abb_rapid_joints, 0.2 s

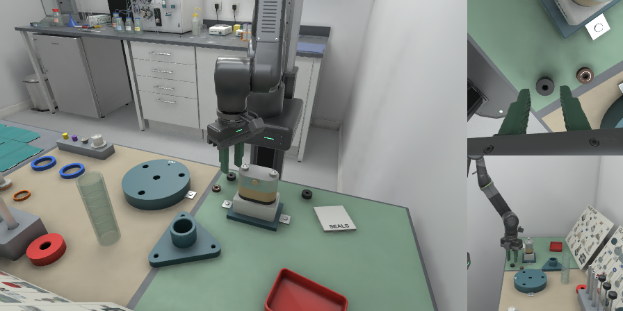R joints -13 36 113 0 31 -48, 420 16 898, 0 0 -100, 87 -49 0, 34. Torso joints 500. Base. Camera 940 200 1279, -80 -27 -54, -34 94 2
MoveAbsJ [-12.9,36.1,113.2,0.2,30.6,-47.8], vmax, fine, tool0;
g_MoveTo 33.7;
Set_torso [499.6];
Set_base [0.0,0.0,0.0];

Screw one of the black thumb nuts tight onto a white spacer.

MoveAbsJ [-12.9,37.2,113.3,0.2,29.5,-47.8], vmax, fine, tool0;
